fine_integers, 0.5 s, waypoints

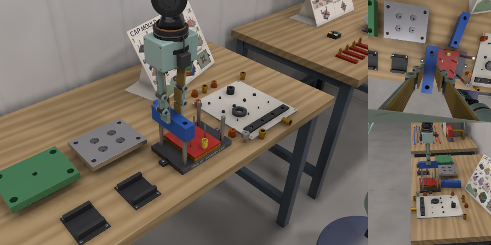R 616 -570 176, 0 -1 -100, -100 0 0, 35. Camera 1166 99 780, -53 -60 -60, -75 66 0
61565,-57037,17601,22132,-22215,50,3535

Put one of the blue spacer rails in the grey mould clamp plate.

61587,-57171,13004,22228,-22119,50,2570
